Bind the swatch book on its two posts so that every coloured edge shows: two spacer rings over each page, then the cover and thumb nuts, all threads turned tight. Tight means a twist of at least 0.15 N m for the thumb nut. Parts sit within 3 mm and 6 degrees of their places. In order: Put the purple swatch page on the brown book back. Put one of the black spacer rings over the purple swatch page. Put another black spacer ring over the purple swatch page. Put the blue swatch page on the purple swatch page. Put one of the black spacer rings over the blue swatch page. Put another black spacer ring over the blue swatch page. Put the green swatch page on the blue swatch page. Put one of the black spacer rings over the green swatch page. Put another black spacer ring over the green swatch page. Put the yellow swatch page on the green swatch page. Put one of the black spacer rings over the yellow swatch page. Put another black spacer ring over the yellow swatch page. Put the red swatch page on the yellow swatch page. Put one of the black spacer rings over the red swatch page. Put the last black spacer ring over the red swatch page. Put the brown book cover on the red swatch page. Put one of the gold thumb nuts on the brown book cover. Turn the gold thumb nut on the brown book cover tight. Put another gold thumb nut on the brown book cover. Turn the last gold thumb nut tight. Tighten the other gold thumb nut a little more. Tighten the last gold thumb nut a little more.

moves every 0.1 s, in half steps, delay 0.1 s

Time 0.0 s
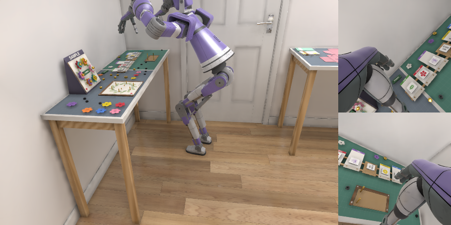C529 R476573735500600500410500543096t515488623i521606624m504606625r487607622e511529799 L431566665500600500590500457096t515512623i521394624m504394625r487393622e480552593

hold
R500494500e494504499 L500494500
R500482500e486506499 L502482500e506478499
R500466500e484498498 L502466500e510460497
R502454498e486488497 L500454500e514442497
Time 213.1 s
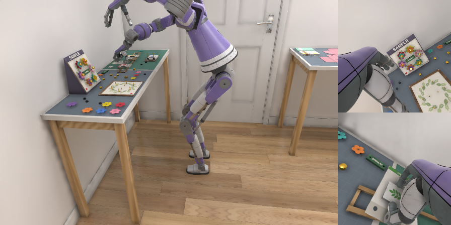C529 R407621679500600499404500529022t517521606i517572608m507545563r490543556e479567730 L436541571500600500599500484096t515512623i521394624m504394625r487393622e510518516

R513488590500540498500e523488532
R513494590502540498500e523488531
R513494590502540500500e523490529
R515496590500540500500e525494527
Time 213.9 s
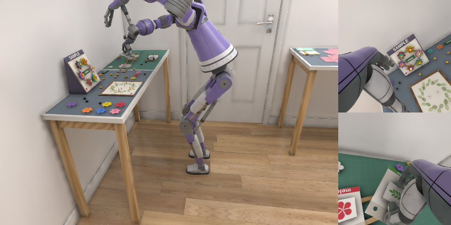C529 R413618714500600499434500575022t517521606i517572608m507545563r490543556e490564743 L436541571500600500599500484096t515512623i521394624m504394625r487393622e510518516

R538494582500540498500e532492525
R546494577500540500500e536492526
R555494572500540500500e538492526
R566492559500540500500
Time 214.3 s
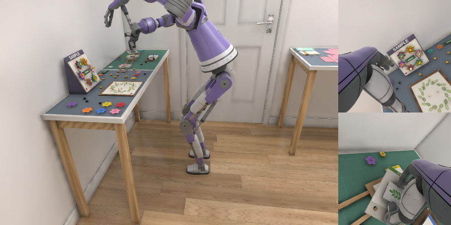C529 R423617733499600500461500592022t517521606i517572608m507545563r490543556e496562748 L436541571500600500599500484096t515512623i521394624m504394625r487393622e510518516

R576494544500540498500
R584492527502540498500
R587494511500538498500
R590496503500538500500
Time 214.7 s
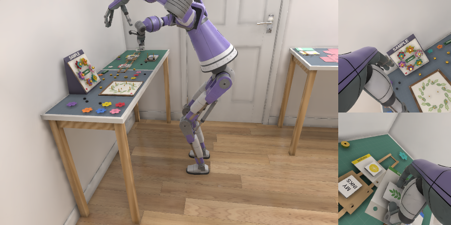C529 R437615742500600500486500599022t517521606i517572608m507545563r490543556e506561754 L436541571500600500599500484096t515512623i521394624m504394625r487393622e510518516

R591500499500540498500e538492518
R585506499500536498500
R568516499500524498500
R546518499500512498500
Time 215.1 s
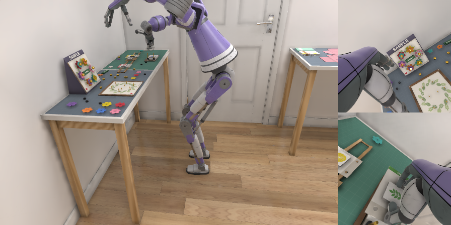C529 R457615742499600500516500599022t517521606i517572608m507545563r490543556e514560757 L436541571500600500599500484096t515512623i521394624m504394625r487393622e510518516

hold
R504502498
hold
hold
R498502498
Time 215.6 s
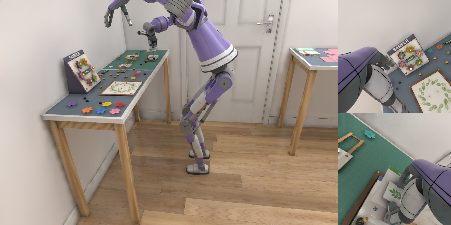C529 R461617742500600500519500598022t517521606i517572608m507545563r490543556e517560758 L436541571500600500599500484096t515512623i521394624m504394625r487393622e510518516

R497504494
R495504491500498500500
R495504489502498502500
R497506490
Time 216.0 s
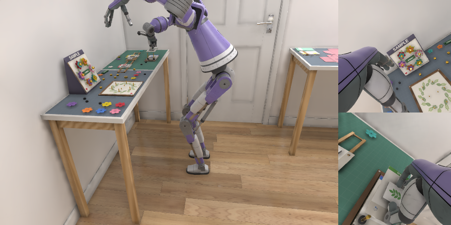C529 R461618741500600501518499598022t517521606i517572608m507545563r490543556e517561758 L436541571500600500599500484096t515512623i521394624m504394625r487393622e510518516

R497506490
R497504492502498500500
R497504492
R499506494
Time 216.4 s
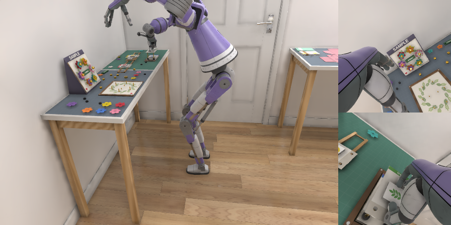C529 R460619739499600502517498599022t517521606i517572608m507545563r490543556e515562757 L436541571500600500599500484096t515512623i521394624m504394625r487393622e510518516

R500506498
R502504502
R502504502
R502504502
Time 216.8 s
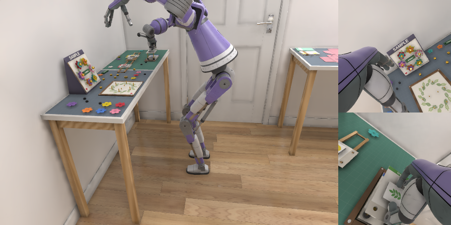C529 R460620738499600502517498599022t517521606i517572608m507545563r490543556e515563757 L436541571500600500599500484096t515512623i521394624m504394625r487393622e510518516

R502506500
R502506500
R502506500
R500508500
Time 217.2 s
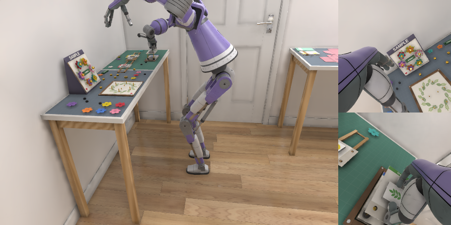C529 R460621739499600502517498599022t517521606i517572608m507545563r490543556e515563757 L436541571500600500599500484096t515512623i521394624m504394625r487393622e510518516

R500512500
R498512500
R498512500
R500512500
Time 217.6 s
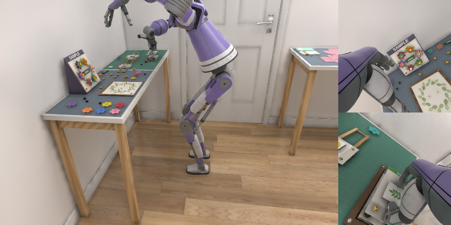C529 R460623739499600502517498599022t517521606i517572608m507545563r490543556e515564757 L436541571500600500599500484096t515512623i521394624m504394625r487393622e510518516

R500512500
R500512500
R500512500
R500512500
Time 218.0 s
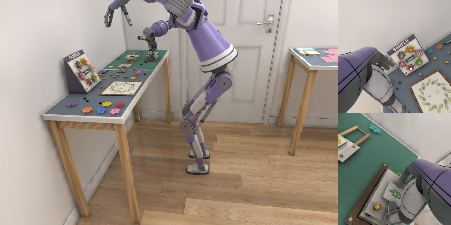C529 R460626739499600502517498599022t517521606i517572608m507545563r490543556e515565756 L436541571500600500599500484096t515512623i521394624m504394625r487393622e510518516

R500512500
R500512500
R500510498
R500510498
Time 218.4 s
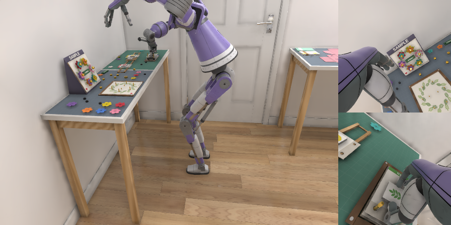C529 R460629739499600502517498599022t517521606i517572608m507545563r490543556e515566756 L436541571500600500599500484096t515512623i521394624m504394625r487393622e510518516

R500512500
R500512500
R500512500
R500500500
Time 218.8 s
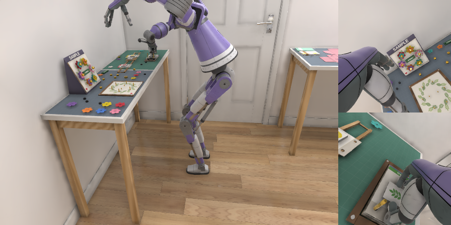C529 R460631738499600502517498599021t517521606i517572608m507545563r490543556e515567755 L436541571500600500599500484096t515512623i521394624m504394625r487393622e510518516

hold
hold
hold
hold
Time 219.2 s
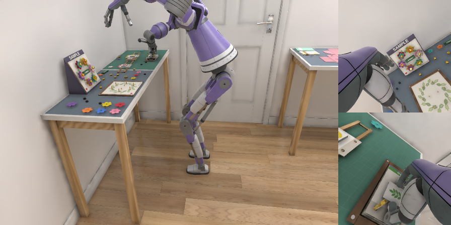C529 R460631738499600502517498599022t517521606i517572608m507545563r490543556e515567755 L436541571500600500599500484096t515512623i521394624m504394625r487393622e510518516

hold
Rt500505499m500501499r500501500
Rt500502499i500497499m500500499
Rt500499500i500501500m500499500r500499500
Rm500499501r500499500
Rt500498500i500502500
Rt500497500i500502500
Rt498496500i500503500
Rt499497500m500500501r500500501
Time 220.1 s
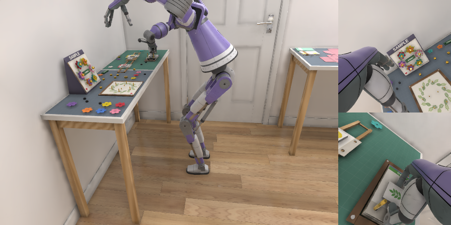C529 R460630738499600502517498599024t517520606i517574608m507544564r490542556e515567755 L436541571500600500599500484096t515512623i521394624m504394625r487393622e510518516

Rt500499500
R500500500
R500498500
R500478500
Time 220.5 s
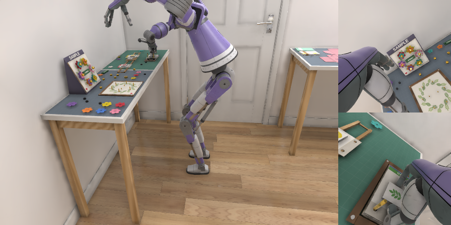C529 R460630738499600502517498599028t516517607i517577608m507544564r490542557e515567755 L436541571500600500599500484096t515512623i521394624m504394625r487393622e510518516

R500452500m500500503r500499502
R502434498500492500500i499500500m500499506r500499505
R503430494500480500500m500500506r500499505
R508442485500470500500t499500500m500500506r500499506
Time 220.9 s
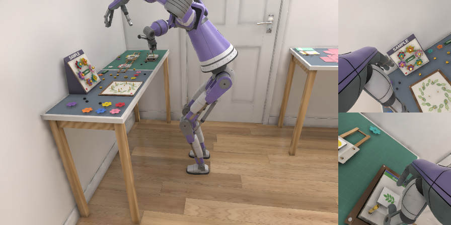C529 R460622738499600502515498599028t517517607i517577608m507544567r490541559e515564757 L436541571500600500599500484096t515512623i521394624m504394625r487393622e510518516

R515460471502464500500
R520476460502462500500r500499503
R523488456500462500500m500500501
R521496454500460500500r500500501
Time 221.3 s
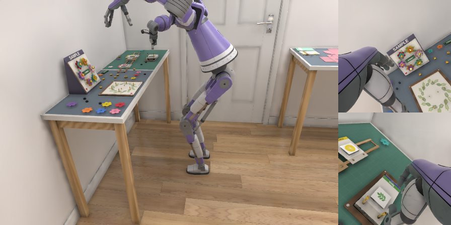C529 R463613733498600503491497600028t516517606i516577608m507544573r490540565e519560759 L436541571500600500599500484096t515512623i521394624m504394625r487393622e510518516

R517500451500460500500
R501500452502460500500e492498499
R480500458502460500500
R463500470500460500500
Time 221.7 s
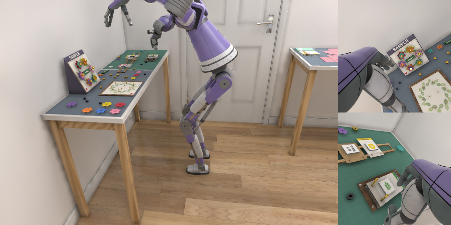C529 R466612723497600503462496593028t516517606i516577608m507544574r490540566e520560759 L436541571500600500599500484096t515512623i521394624m504394625r487393622e510518516

R453502483500460498500
R448508493500460500500
R452518495500460500500
R462532496500460502500
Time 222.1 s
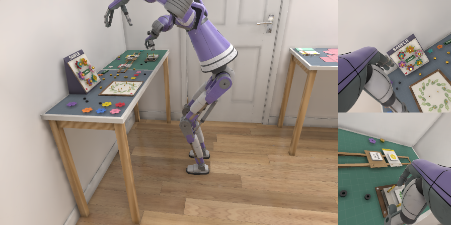C529 R457613718497600503437496578028t516517607i516577608m507544574r490540566e518559759 L436541571500600500599500484096t515512623i521394624m504394625r487393622e510518516

R470542497500458502500
R480546500500460502500
R488550501500462500500
R494554501500470500500
